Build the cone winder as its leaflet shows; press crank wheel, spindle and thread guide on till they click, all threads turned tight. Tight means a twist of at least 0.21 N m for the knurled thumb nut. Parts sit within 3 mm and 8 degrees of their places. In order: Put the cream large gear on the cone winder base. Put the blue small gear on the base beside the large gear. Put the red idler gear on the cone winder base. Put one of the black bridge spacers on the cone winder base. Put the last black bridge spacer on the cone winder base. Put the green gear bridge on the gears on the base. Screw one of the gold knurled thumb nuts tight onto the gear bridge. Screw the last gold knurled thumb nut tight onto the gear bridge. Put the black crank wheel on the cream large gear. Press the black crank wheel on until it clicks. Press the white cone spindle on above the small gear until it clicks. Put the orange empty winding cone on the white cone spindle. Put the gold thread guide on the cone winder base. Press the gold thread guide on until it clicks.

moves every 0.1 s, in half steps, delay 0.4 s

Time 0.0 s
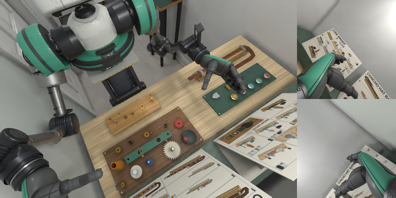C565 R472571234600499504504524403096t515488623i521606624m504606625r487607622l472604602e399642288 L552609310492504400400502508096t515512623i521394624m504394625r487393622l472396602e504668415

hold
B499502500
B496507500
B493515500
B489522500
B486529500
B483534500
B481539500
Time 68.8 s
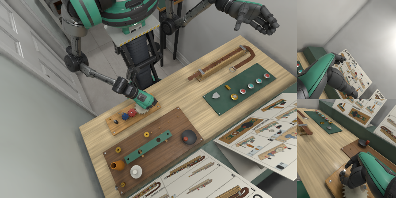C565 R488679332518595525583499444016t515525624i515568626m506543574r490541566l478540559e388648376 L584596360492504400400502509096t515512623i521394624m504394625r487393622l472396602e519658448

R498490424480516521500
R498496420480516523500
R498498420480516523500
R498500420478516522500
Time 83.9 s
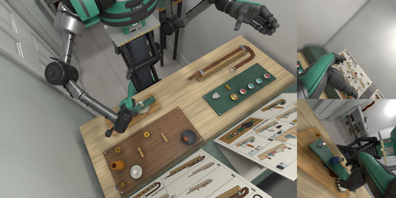C565 R464678319536590523444501583029t515516624i515578626m506543574r490540566l479539559e398619336 L584596360491504400400502509096t515512623i521394624m504394625r487393622l472396602e519658448

hold
hold
Rt499495501i501506501m499501508
Rt499485502i504517501m499506528
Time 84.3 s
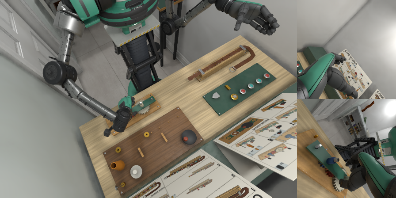C565 R464675319536590523444501583029t515516624i515578626m506543574r490541566l478539560e397618336 L584596360492504400400502509096t515512623i521394624m504394625r487393622l472396602e519658448

Rt500477500i505524499m499532546
Rt500478498i505517499m501554540
Ri503510498m503551522
Ri503504499m500533504
Rm500514499
Rm499506499
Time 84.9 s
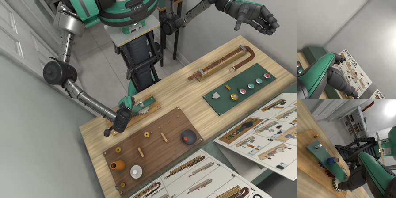C565 R464675319536590524444501583057t515502626i520596627m505550605r490541566l478539560e397618336 L584596360492504400400502509096t515512623i521394624m504394625r487393622l472396602e519658448

R500498500t500508501i500496501m500496499
R498494498496504499500t500514501i500490501m500489500
R497488495492508501500t500515501i500488501m500488500
R494482491488514500500t500512500i500492499m500488500
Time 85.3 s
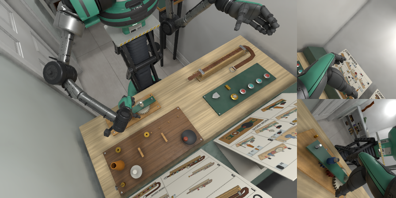C565 R464675319536590524444501583096t515488623i523606624m507604626r490541566l478539560e397618336 L584596360492504400400502509096t515512623i521394624m504394625r487393622l472396602e519658448

R492476486484520497500t500512500i500491499m500488500
R491470484478524496500t500514500i500490500m500488500
R491466482476526496500t500506500i500488500m500488500
R489468482476526498500t500503500i500488500m500495500
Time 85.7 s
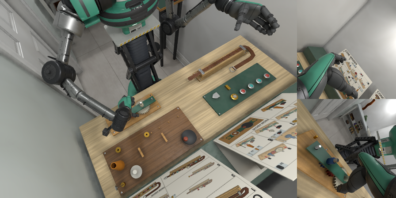C565 R464674319537591520446503584079t515501624i523595626m506595625r490541566l479539560e396617336 L584596360491504400400502509096t515512623i521394624m504394625r487393622l472396602e519658448

R489468482476528498500t500502500i500495500m500495500
R491470480478528498500i500496500m500497500
R492474478480528498500t500499500i500499500m500499500
R492480478484530501500t501505499i500496499m500497499r500500499l500500499
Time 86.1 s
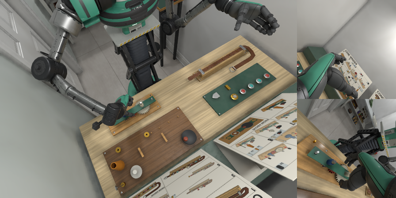C565 R462668315541591500461517590051t515515625i523583626m506580625r490541566l479539560e387613338 L584596360491504400400502509096t515512623i521394624m504394625r487393622l472396602e519658448

R490486476489532502500t500501500i500499500m500499500r500499500l501500500
R491492474495534505500t500504500i500498500m500498500
R491498472499536506500t500500501i500501500m500501500r500500501
R493498472499536506500
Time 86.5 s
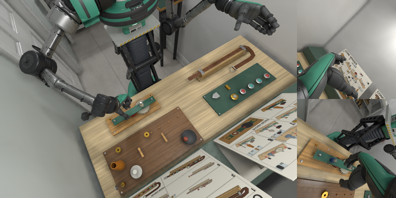C565 R460662309539589476481533592044t515517625i523575626m506576625r490541566l479539560e379607341 L584596360491504400400502509096t515512623i521394624m504394625r487393622l472396602e519658448

R493498472501536506500t500499500
R491498470501536506500
R491500470501536508500
R491500470503536507500
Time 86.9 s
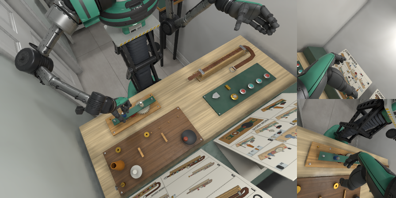C565 R458660303528589463503537593039t515520625i523573625m506574625r490540566l479539559e377605342 L584596360491504400400502509096t515512623i521394624m504394625r487393622l472396602e519658448

R493498472503536505500
R491498470505536505500
R491498470507536505500e512498492
R491500470508534501500e512496490
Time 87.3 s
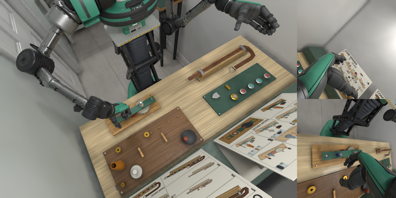C565 R455660297513590458526537589041t515519625i523575625m506575625r490540567l479539560e378606341 L584596360492504400400502509096t515512623i521394624m504394625r487393622l472396602e519658448

R492498468510534500500
R489500470513534498500
R490498468513534498500
R490500468513534498500
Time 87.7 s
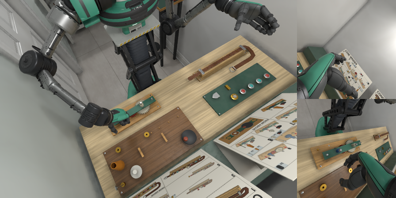C565 R453660290499592461547535581041t515519625i523575625m506575625r490540567l479539560e381606339 L584596360492504400400502509096t515512623i521394624m504394625r487393622l472396602e519658448

R489502470511534496500
R489510470511534494500
R487522469512534492500
R487534469512532490500
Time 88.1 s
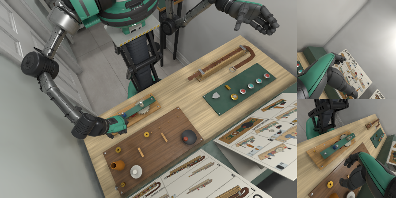C565 R451660284491595471567527569041t515519625i523575625m506575625r490540567l479539560e384607337 L584596360492504400400502509096t515512623i521394624m504394625r487393622l472396602e519658448

R487542469512532488500
R485550469512532488500
R487550471510530488500
R488546475508526489500
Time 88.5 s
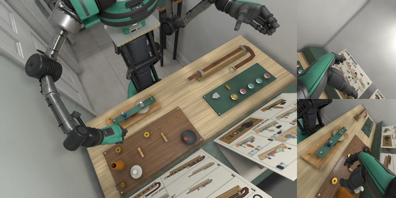C565 R449663278489598483583518552041t515519625i523575625m506575625r490540567l479539560e387609337 L584596360492504400400502509096t515512623i521394624m504394625r487393622l472396602e519658448

R491536480508522491500
R495526485505516495500
R496514491503510496500
R499506496
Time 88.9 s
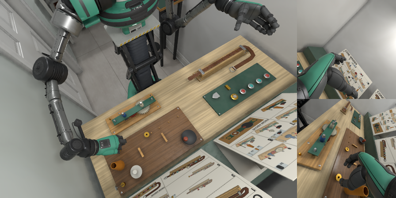C565 R446673272495600496594506533041t515519625i523575625m506575625r490540567l479539560e391613336 L584596360492504400400502509096t515512623i521394624m504394625r487393622l472396602e519658448

hold
hold
hold
hold
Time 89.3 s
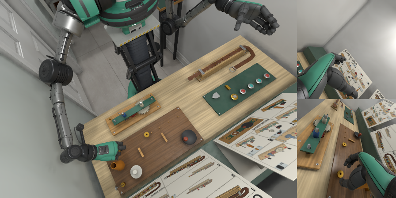C565 R445679268500600501598500521041t515519625i523575625m506575625r490540567l479539560e394615336 L584596360492504400400502509096t515512623i521394624m504394625r487393622l472396602e519658448

Re501508504
Re507518507
Re511522508
R502498500e513522508
Re515522509
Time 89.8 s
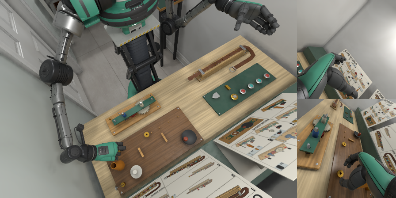C565 R445679268500600501598500520041t515519625i523575625m506575625r490540567l479539560e395615336 L584596360492504400400502509096t515512623i521394624m504394625r487393622l472396602e519658448

Re515518507
hold
hold
hold
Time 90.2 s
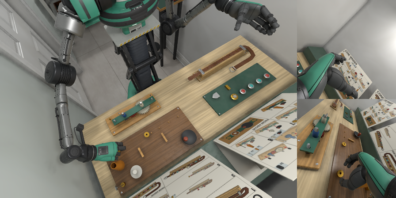C565 R445679268500600501598500520041t515519625i523575625m506575625r490540567l479539560e396619337 L584596360492504400400502509096t515512623i521394624m504394625r487393622l472396602e519658448

R502508500
R504518501
R504530501
R502534498498500502500
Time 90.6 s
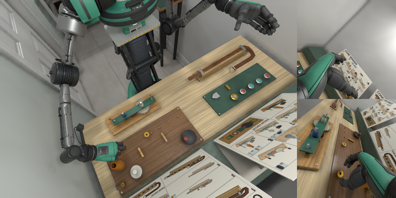C565 R445679268500600501598500520041t515519625i523575625m506575625r490540567l479539560e398622338 L584596360492504400400502509096t515512623i521394624m504394625r487393622l472396602e519658448

R502534500
R502528500t500504500i500498501m500498501
R500520500t500506500i500496501m500496501
R500510500i500495500m500495500
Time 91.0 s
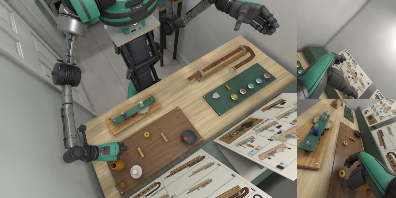C565 R445684268500600501598500520041t515519625i523575625m506575625r490540567l479539560e400623338 L584596360492504400400502509096t515512623i521394624m504394625r487393622l472396602e519658448

Rt500505500i500493500m500494500
Rt500504500i500493500m500494500
Rt500504500i500494500m500495500
Rt500505500i500493500m500494500
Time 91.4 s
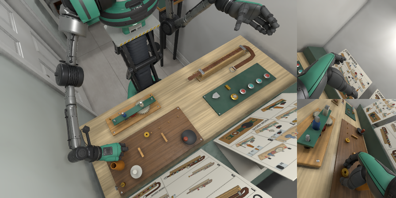C565 R446689268500600500598500520034t515523625i523572626m506573626r490540567l479539560e403624338 L584596360492504400400502509096t515512623i521394624m504394625r487393622l472396602e519658448

Rt500500499i500498500m500494500
Rt500503499i500497499m500499499
Rt501509498i500495498m500498498r500500498l500500499
Rt501515497i499494498m500496498r500500497l500500497
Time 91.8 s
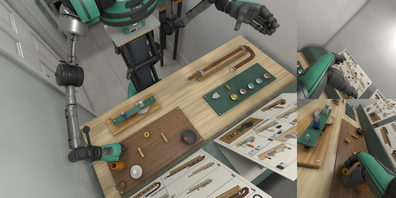C565 R446689268500600500598500520023t515527625i523565626m506566626r490540567l479539560e403624338 L584596360492504400400502509096t515512623i521394624m504394625r487393622l472396602e519658448

Rm500495498r500500497
Rt501514496i499493498m500494498r500500497l500500497
Rm500493497r500500497
R500490502r500500497l501501498
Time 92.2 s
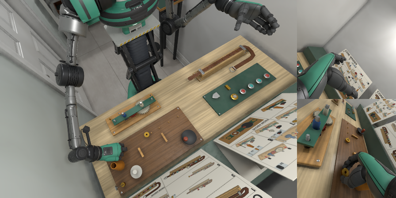C565 R446689268499600500598501520021t515528624i524562626m506564625r490540565l479539559e403624338 L584596360492504400400502509096t515512623i521394624m504394625r487393622l472396602e519658448

R499480504500504500500i498492498r500500497l501501498
R498470510500510500500t501514496r500500497l500501498
R499464516500516500500l500500498
R498460524500524500500r500501498l500500498
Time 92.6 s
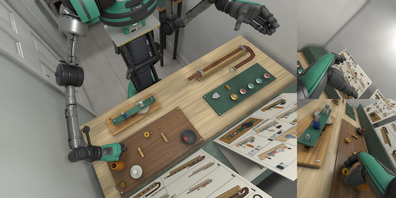C565 R446689268499600500598501520020t515529624i524563626m507564625r490540561l479540555e403624338 L584596360492504400400502509096t515512623i521394624m504394625r487393622l472396602e519658448

R497460528500530500500
R496462532500534500500
R496464532500536500500t501515496r499501499l500501499
R496466534500536500500
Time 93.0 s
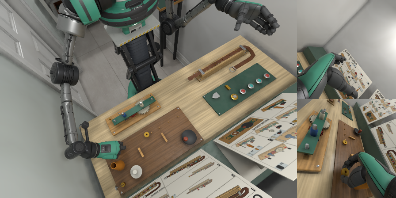C565 R445683270499600500599501511020t515529624i524562626m507564625r491540558l479540553e396625341 L584596360491504400400502509096t515512623i521394624m504394625r487393622l472396602e519658448

R498468534500534498500
R498472534502534498500r500501499
R496478532502536500500
R496488532500536500500
